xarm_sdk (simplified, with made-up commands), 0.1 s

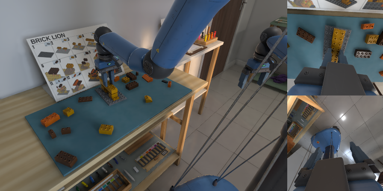R 243 -254 91, 0 0 -100, -21 -98 0, 94. L 536 353 75, 0 0 -100, 21 -98 0, 24. Camera -216 516 539, 74 -34 -58, -41 -91 2
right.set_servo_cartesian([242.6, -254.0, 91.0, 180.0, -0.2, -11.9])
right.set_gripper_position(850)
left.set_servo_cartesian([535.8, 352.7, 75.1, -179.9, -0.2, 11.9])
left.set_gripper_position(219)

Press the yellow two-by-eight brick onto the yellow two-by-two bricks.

right.set_servo_cartesian([246.2, -251.7, 91.5, 179.7, 0.0, -11.9])
left.set_servo_cartesian([534.9, 352.9, 68.4, -180.2, 0.6, 11.9])
left.set_gripper_position(3)
